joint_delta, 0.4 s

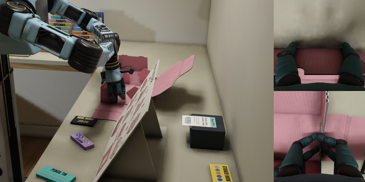R joints 69 23 -96 105 -124 83 6, 416 -32 29, 20 -4 -98, -18 -98 1, 0, tips 18 -10 132, 19 2 125, -19 10 128, -19 -6 126. L joints 51 42 -78 114 57 -88 -33, 376 123 13, 1 0 -100, 22 98 0, 112, tips 19 66 131, 19 -66 131, -19 -67 130, -19 67 131. Torso joints 706. Base. Camera 451 -1452 655, 3 92 -39, 100 -2 3

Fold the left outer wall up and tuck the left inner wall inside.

R531521536487547515468527t500486499i500519505m500515502r500482504 L500490494486498495500500t500499500i500501500m500502501r500497501 B500500500
